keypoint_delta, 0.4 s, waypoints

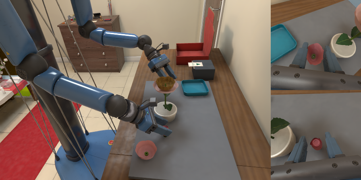R 69 532 490, 76 64 10, 13 0 -99, 46. L 125 467 732, 49 65 -58, -76 0 -65, 39. Base. Camera 599, -5 57 82, 100 9 0

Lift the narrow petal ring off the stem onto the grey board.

R500500500 L499565508515500508504500507 B500500500
